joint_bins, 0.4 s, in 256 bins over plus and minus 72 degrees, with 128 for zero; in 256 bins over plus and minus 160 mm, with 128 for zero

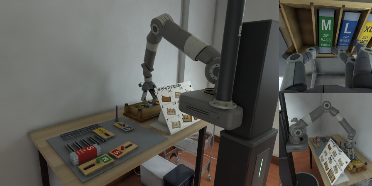R joints -21 51 -32 94 15 57 43, 629 -30 97, -8 -5 -100, 16 -99 3, 36, tips 0 -31 175, 30 95 176, 0 28 177, -30 95 176. Torso joints 764. Base. Camera -404 749 493, 81 -54 -24, -55 -84 2

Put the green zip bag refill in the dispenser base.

128 128 128 128 128 128 128 75 128 119 129 128 128 128 128 139 130 128 128 128 128 128 128 128
